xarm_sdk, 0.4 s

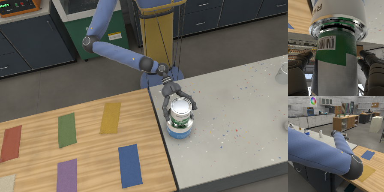R 1001 -152 217, 87 15 -47, -17 99 1, 142, tips 0 -83 176, 15 81 178, -15 82 178. Camera 1514 -382 1210, -56 5 -83, 22 97 -9
arm.set_servo_cartesian([1001.1, -152.0, 216.8, 179.3, 61.8, -170.7])
arm.set_gripper_position(793)
arm.move_thumb(0.0, -82.9, 176.3)
arm.move_index(15.2, 81.5, 178.1)
arm.move_middle(-15.2, 81.7, 178.3)

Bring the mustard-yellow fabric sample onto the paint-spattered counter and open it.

arm.set_servo_cartesian([925.4, -165.1, 229.0, 179.3, 61.8, -170.7])
arm.move_thumb(0.0, -83.0, 176.3)
arm.move_index(15.2, 81.9, 177.9)
arm.move_middle(-15.2, 80.9, 178.2)
